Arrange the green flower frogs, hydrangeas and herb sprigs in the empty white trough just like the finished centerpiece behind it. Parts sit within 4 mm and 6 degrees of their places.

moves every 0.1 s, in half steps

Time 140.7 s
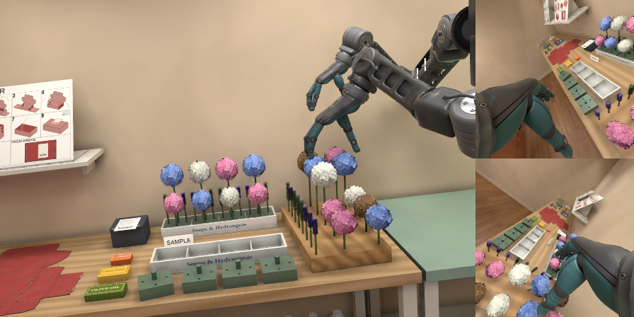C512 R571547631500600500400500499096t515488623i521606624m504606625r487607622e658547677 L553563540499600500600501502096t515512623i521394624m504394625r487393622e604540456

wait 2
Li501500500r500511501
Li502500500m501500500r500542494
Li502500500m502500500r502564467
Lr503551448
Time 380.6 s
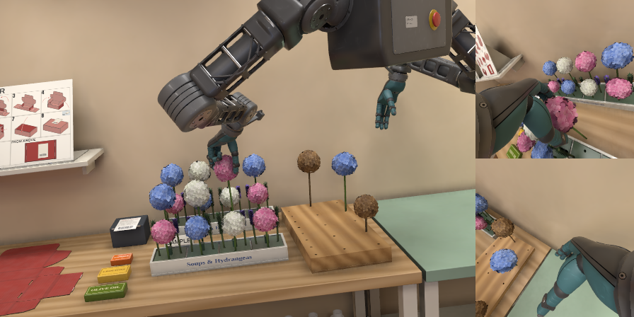C512 R625568659480584449482548586096t515488623i521606624m504606625r487607622e683540586 L482584611498600504572504430065t515495624i524415626m506415625r490459565e471521506

hold
hold
hold
L502502480
L502504458
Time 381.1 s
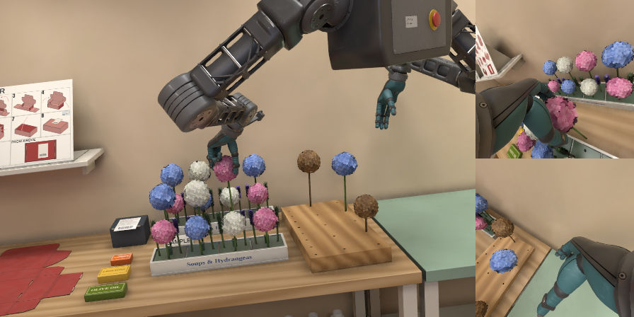C512 R625568659480584449482548586096t515488623i521606624m504606625r487607622e683540586 L482584610498600504572504430065t515495624i524415626m506415625r490459565e471521505

L499510453
L498512469
L497514485
L495518495
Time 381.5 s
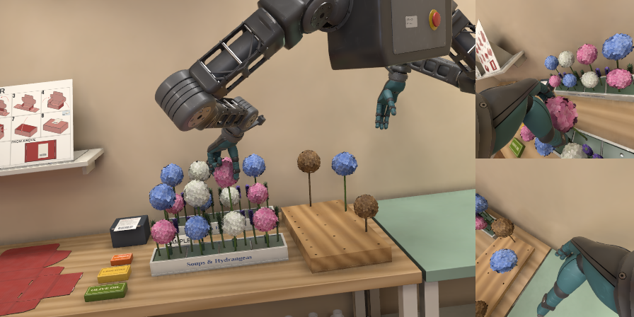C512 R625568659480584449482548586096t515488623i521606624m504606625r487607622e683540586 L482587603498600504572504430065t515495624i524415626m506415625r490459565e471520499

L496520501
L498520502
L496518501
L496518499
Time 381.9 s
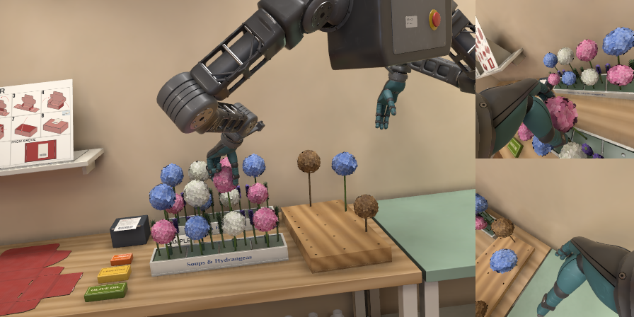C512 R625568659480584449482548586096t515488623i521606624m504606625r487607622e683540586 L481591603498600504572504430065t515495624i524414626m506415625r490459565e472521499

hold
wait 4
L498500500
hold
hold
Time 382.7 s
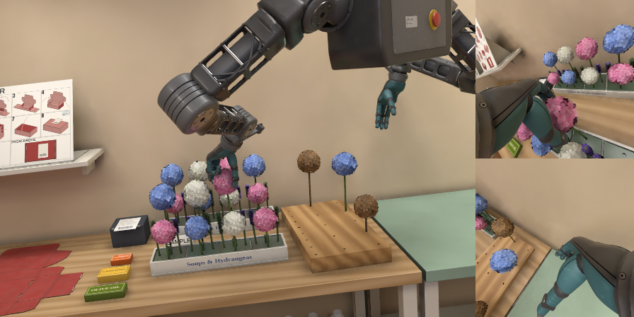C512 R625568659480584449482548586096t515488623i521606624m504606625r487607622e683540586 L481593603498600504572504430065t515495624i524414626m506415625r490459565e472521499

hold
L500512500
L502526500502500500500
L504532501
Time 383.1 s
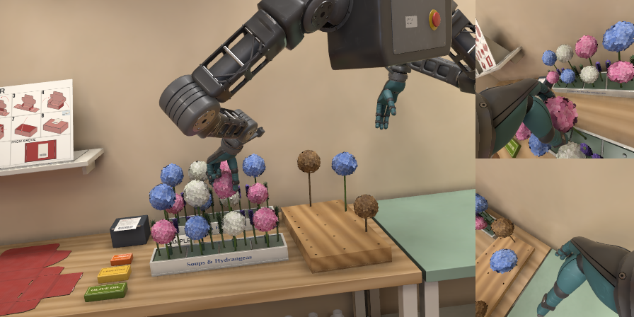C512 R625568659480584449482548586096t515488623i521606624m504606625r487607622e683540586 L481595603498600504572505430065t515495624i524414626m506415625r490459565e473523499

L502530498502500500500e505508505
L500518500e501502504
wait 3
L500500500t500498500i500501500
Lt500501500i500501500m500501500
Lt500502500i500498500m500498500
Lt500504500i500495500m500495500
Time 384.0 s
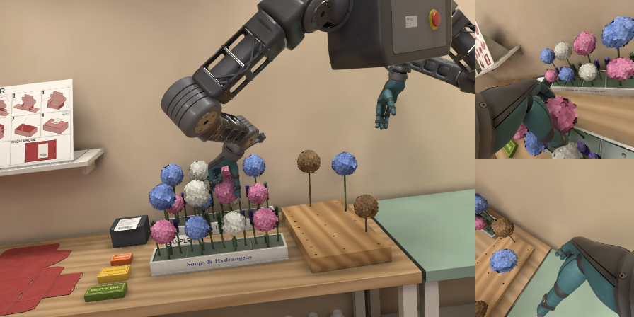C512 R625568659480584449482548586096t515488623i521606624m504606625r487607622e683539586 L481599603497600505572505431066t515496624i524414626m506415625r490459565e473524500

Lt500510500i500488500m500487500
Lt500511500i500486500m500485500r500500501
hold
hold
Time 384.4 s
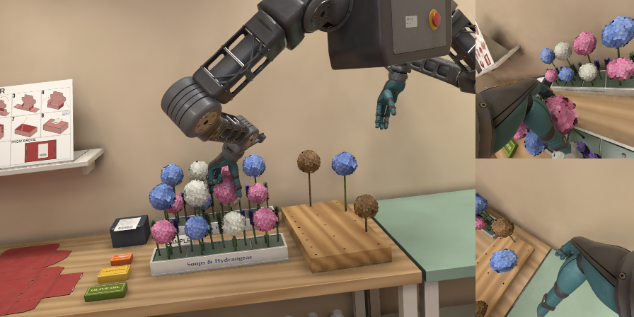C512 R625568659480584449482548586096t515488623i521606624m504606625r487607622e683539586 L481599603497600505572505431094t515508624i524399626m506400626r490459565e473524500

hold
Lt500499500
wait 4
L500486500
L500462498
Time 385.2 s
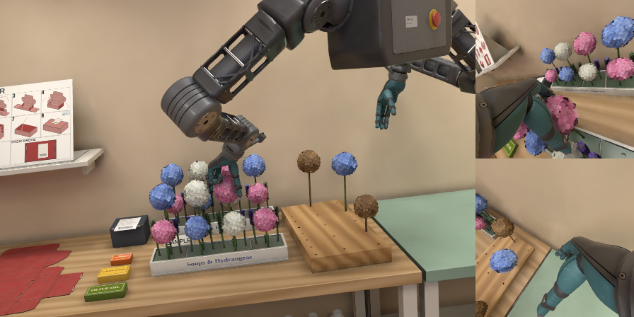C512 R625568659480584449482548586096t515488623i521606624m504606625r487607622e683539586 L481598603497600505572505430094t515507624i524398626m506399625r490459566e473523499

L507452504500502502500
L522460513500504500500
L544470525500508500500
L564470539498512500500e503516545
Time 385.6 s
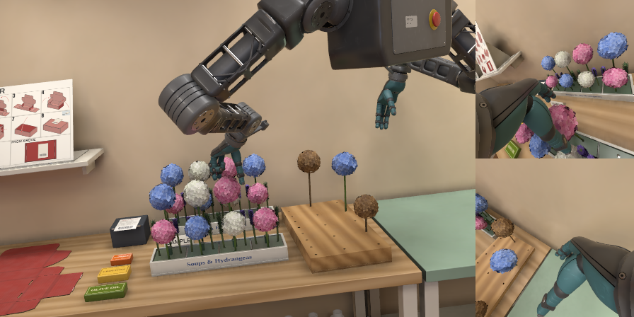C512 R625568659480584449482548586096t515488623i521606624m504606625r487607622e683539586 L486589605497600505569506428094t515507624i524398626m506399625r490459566e472522501

L582470551498514500500e508522563
L591472557498514500500e515528570
L595476554498514500500e523530572
L598480550498516500500e528528573
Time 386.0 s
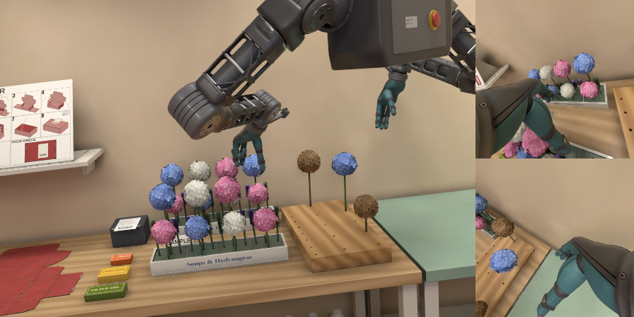C512 R625568659481584449482548586096t515488623i521606624m504606625r487607622e683540586 L505584616498600504562505421094t515507624i524398626m506399625r490459566e475528515

L601484546498516500500e533528572
L604492541498516500500e537528571
L607496537500514498500e542526567
L605496535500514498500e546522566
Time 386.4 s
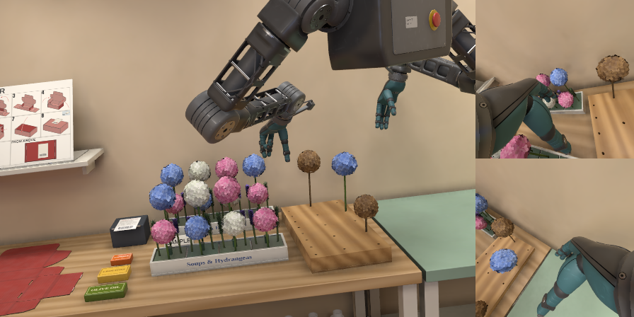C512 R625568659481584449482548586096t515488623i521606624m504606625r487607622e683540586 L527581626499600503552504415094t515507624i524398626m506399625r490459566e483534530

L606496533498516500500e550520567
L606494533498516500500e554516566
L605494535498514500500e559512565
L605494535498514500500e562508565
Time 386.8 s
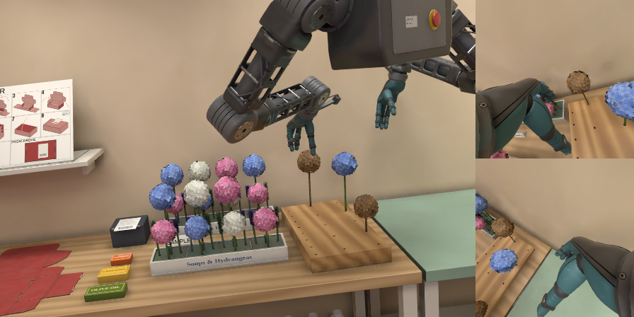C512 R625568659481584449482548586096t515488623i521606624m504606625r487607622e683539586 L550580633499600502543502410094t515507624i524398626m506399625r490459566e495537545

L605492535500516500500e565506562
L605492537500516500500e568502560
L599492536498514498500e566498556
L589494532498512498500e562494547
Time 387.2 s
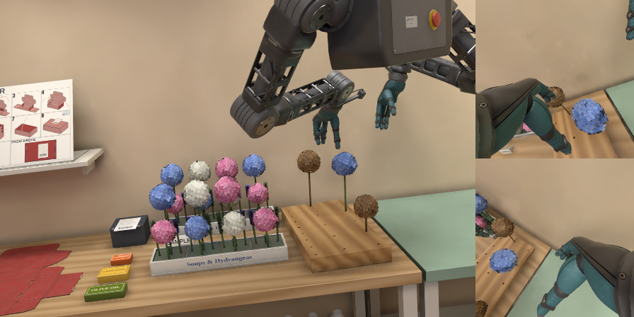C512 R625568659481584449482548586096t515488623i521606624m504606625r487607622e683540586 L569579640499600501534501406094t515507624i524398626m506399625r490459566e509538558

L567502523500510500500
L542514516500506500500
L519518508
L508510502
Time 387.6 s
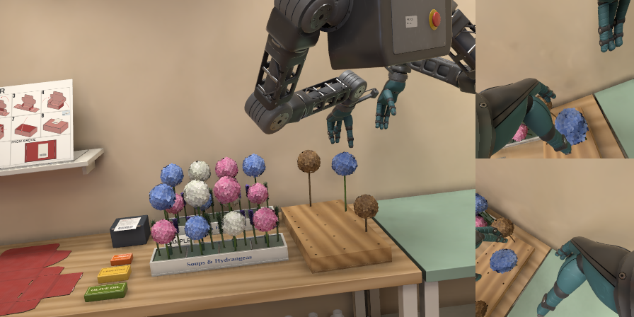C512 R625568659481584449482548586096t515488623i521606624m504606625r487607622e683539586 L582581644499600500528500404094t515507624i524398626m506399625r490459566e518537563

hold
L500500500
hold
L498514500
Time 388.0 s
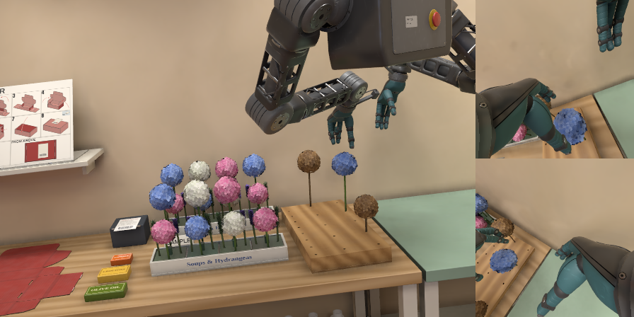C512 R625568659480584449482548586096t515488623i521606624m504606625r487607622e683539586 L582581645500600501528501404094t515507624i524398626m506399625r490459566e518537563

L494540499500502500500
L492558498
L494560501
L498558502e505508493
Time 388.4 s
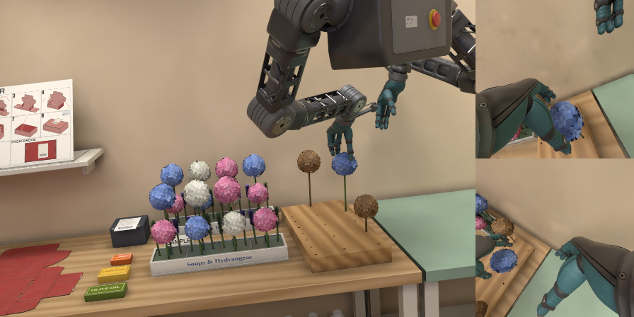C512 R625568659480584449482548586096t515488623i521606624m504606625r487607622e683539586 L581591645499600500527501404094t515507624i524398626m506399625r490459566e519540560

L500556500e510512490
L500540500e513514486
L500518498
hold
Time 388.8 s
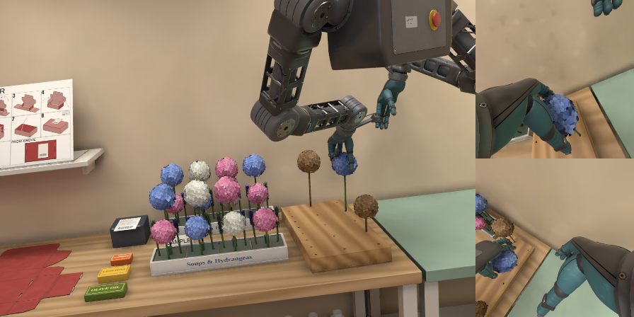C512 R625568659480584449482548586096t515488623i521606624m504606625r487607622e683540586 L581600644499600500527501404094t515507624i524398626m506399625r490459565e521542558

Lr500501501
hold
Lt500487500i500511500m500512500
hold
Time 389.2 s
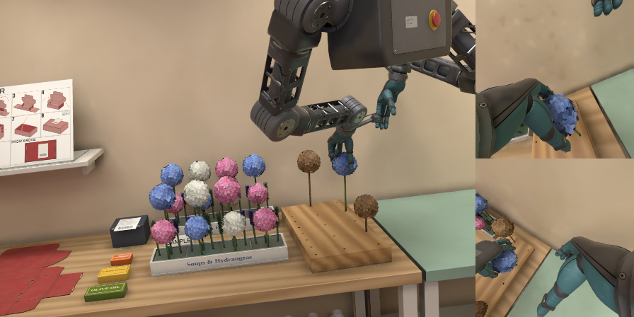C512 R625568659480584449482548586096t515488623i521606624m504606625r487607622e683540586 L581600644499600500527501404089t515505625i524401626m506401625r490460566e521542558

Lt500489500i500510499m500511500
Lt500503500i500496500m500500499
Lt501482500i499506501m500508499r500499499
Lt502463496i498516501m500516498r500500497
Lt503449489i498525499m500524496
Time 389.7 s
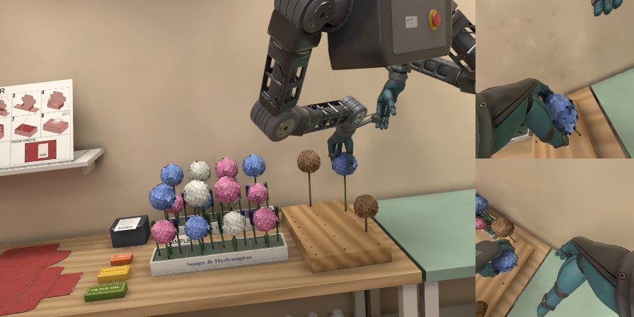C512 R625568659480584449482548586096t515488623i521606624m504606625r487607622e683540586 L581600644499600500527501404073t515496625i524407626m506409625r490460565e521542558

Lt503452490m500524496r500500497
L500488502t503453488i498526498m499526495r500500497
L500468502t503461491i499522498m499522496
L500450502t502471495i500515499m499516497r500500497
